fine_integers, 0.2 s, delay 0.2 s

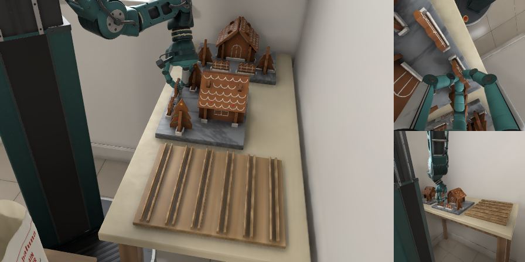R -17 406 63, -13 1 -99, -97 22 13, 4, tips 0 -8 150, 13 7 153, -7 4 149. Base. Camera 823 -107 658, -64 45 -62, 54 84 5
-1733,40553,6304,18996,-23779,-1338,365,0,-768,15014,1280,739,15265,-685,395,14932,0,0,0

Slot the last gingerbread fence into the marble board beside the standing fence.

-1766,40600,5180,18998,-23789,-1350,0,0,394,14338,-886,-520,13837,735,-429,13925,-18,-1,-1
